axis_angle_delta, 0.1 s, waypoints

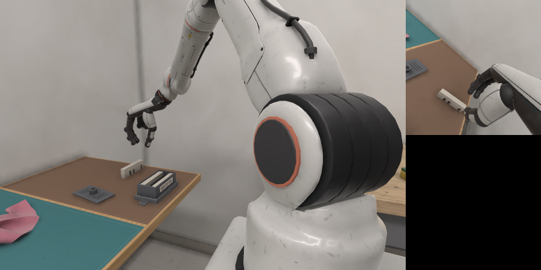R 668 -426 952, 15 -9 -99, 99 7 14, 36, tips 21 38 177, 34 95 178, 9 95 178, -14 57 93, -31 55 84. Base. Camera 73 283 1190, 41 -88 -23, -91 -42 0

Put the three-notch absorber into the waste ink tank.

position: 3.0 0.1 -4.5; rotation: 0.51 0.86 -0.02 3.6; gripper: 3.5; thumb: 0.0 0.1 0.0; index: 0.0 0.0 0.0; middle: 0.0 0.0 0.0; ring: 0.0 0.1 -0.2; little: 0.0 0.0 0.0
base: 0.0 0.0 0.0
